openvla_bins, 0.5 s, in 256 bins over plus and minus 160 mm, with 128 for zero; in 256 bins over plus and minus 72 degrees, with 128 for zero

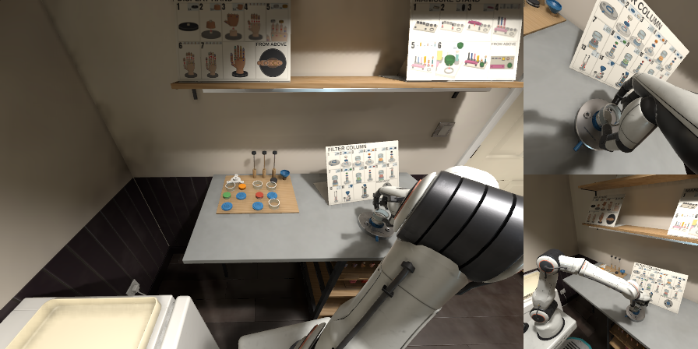R 515 179 760, 1 82 58, 9 -58 81, 31, tips 22 31 159, 23 102 160, 9 64 89, -14 61 79, -31 59 72. Base. Camera 1553, 0 -82 -57

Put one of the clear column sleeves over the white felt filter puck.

127 140 137 128 128 128 29 128 128 128 128 128 128 128 128 128 128 128 128 128 128 128 128 128 128
